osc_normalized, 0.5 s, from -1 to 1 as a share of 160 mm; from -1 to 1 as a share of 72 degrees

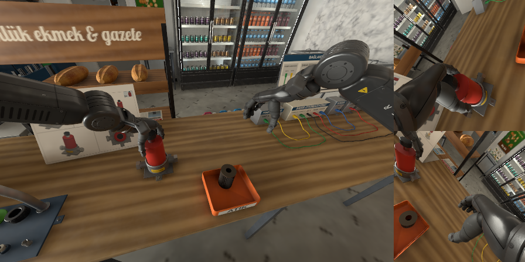R 508 -257 244, 0 0 -100, 90 45 0, 75, tips 15 2 125, 21 92 125, 4 92 126, -13 92 122, -28 94 108. L 536 108 143, 0 0 -100, -85 52 0, 83, tips 15 2 124, 21 -96 125, 4 -96 126, -13 -96 122, -28 -97 106. Base. Camera 177 -12 498, 76 -9 -64, -11 -99 2

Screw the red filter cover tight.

[0.002, 0.001, -0.001, 0.000, 0.000, 0.000, -0.57, 0.000, 0.000, 0.000, 0.000, 0.000, 0.000, 0.000, 0.000, 0.000, 0.000, 0.000, 0.000, 0.000, 0.000, 0.000, 0.012, -0.006, 0.000, 0.001, -0.001, 0.562, -0.75, 0.000, 0.000, 0.000, 0.000, 0.000, 0.000, 0.000, 0.000, 0.000, 0.000, 0.000, 0.000, 0.000, 0.000, 0.000, 0.000, 0.000, 0.000]
